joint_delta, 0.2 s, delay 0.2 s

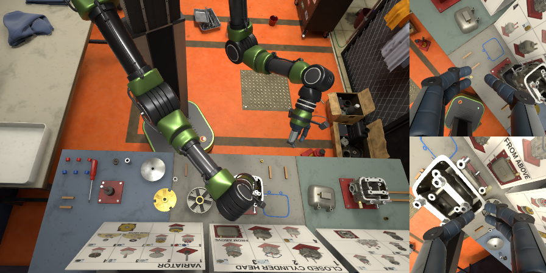R joints -9 45 48 39 -103 80, 680 -55 254, 0 0 -100, 42 -91 0, 16, tips 0 -14 144, 12 19 147, -12 19 147. L joints 9 14 105 42 -89 104, 625 227 314, 37 1 -93, 32 -94 12, 21, tips 0 20 146, 12 -18 146, -12 -18 146. Torso joints 791. Base. Camera 740 -252 1080, -34 23 -91, 48 88 4

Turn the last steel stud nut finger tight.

R493529446499526489519t500480504i500501500m500500500 L502503493502501497500t500499499m500500501 B500500500
